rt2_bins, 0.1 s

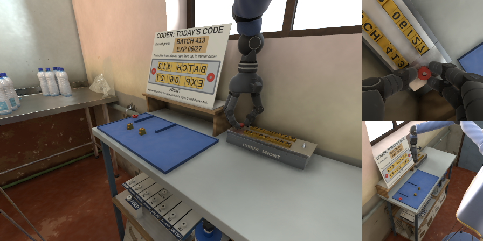R 865 -266 72, 0 1 -100, -82 57 0, 17, tips 0 -21 176, 15 19 178, -15 19 178. Base. Camera 313 -606 320, 58 73 -36, 78 -63 -2

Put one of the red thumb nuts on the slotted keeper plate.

0 128 128 129 128 128 162 220 128 126 128 128 130 128 128 130 128 128 128 128
